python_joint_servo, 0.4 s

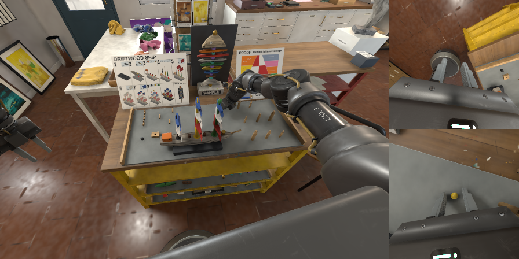R joints 81 25 -121 40 -35 18 -81, 750 -353 827, 38 16 -91, 38 -93 0, 38. L joints 113 47 -126 87 -74 24 -11, 526 423 1001, -11 -9 -99, 67 -74 -1, 35. Torso joints 764. Base. Camera 125 -20 1456, 62 -16 -76, -26 -97 0
right.servo_j([1.421, 0.431, -2.104, 0.706, -0.611, 0.306, -1.412])
right.gripper.move(0.038)
left.servo_j([1.976, 0.819, -2.199, 1.524, -1.291, 0.425, -0.187])
left.gripper.move(0.035)
torso.move(0.764)
base.move(0.000, 0.000, 0.000)

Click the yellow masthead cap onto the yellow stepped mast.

right.servo_j([1.422, 0.431, -2.104, 0.708, -0.611, 0.304, -1.412])
right.gripper.move(0.000)
